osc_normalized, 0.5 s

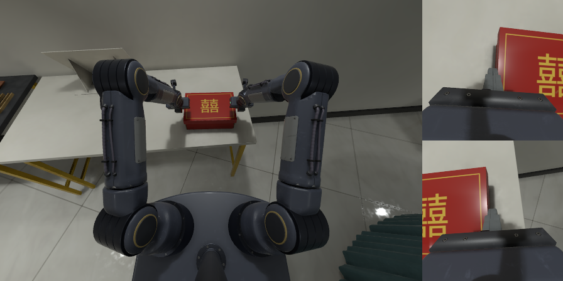R 660 -142 86, 50 7 -87, 6 -100 -5, 0. L 651 159 88, 50 -4 -86, 1 -100 5, 0. Base. Head 0 60. Camera 41 0 779, 50 0 -87, 0 -100 0

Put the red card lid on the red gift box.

[0.000, -0.001, -0.025, 0.000, 0.000, 0.000, 0.95, -0.003, 0.001, -0.032, -0.002, 0.000, -0.004, 0.91, 0.000, 0.000, 0.000, 0.000, 0.000]
